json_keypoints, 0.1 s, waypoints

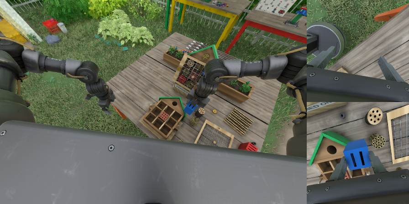R 440 -204 186, 1 0 -100, -57 -82 0, 53. L 390 325 160, 0 0 -100, 100 7 0, 110. Base. Camera 115 8 777, 48 6 -88, 12 -99 0
{"right": {"points": [438.9, -203.7, 305.5, 460.3, -173.9, 185.6, 418.8, -234.1, 185.5]}, "left": {"points": [390.2, 325.6, 280.3, 455.1, 329.4, 160.3, 325.4, 320.7, 160.3]}, "base": [0.0, 0.0, 0.000]}

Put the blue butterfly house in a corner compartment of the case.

{"right": {"points": [417.7, -155.5, 299.4, 436.7, -130.1, 179.4, 398.4, -180.5, 179.4]}, "left": {"points": [390.3, 324.8, 280.5, 454.7, 330.0, 160.3, 325.1, 319.9, 160.6]}, "base": [-0.1, 0.0, 0.000]}
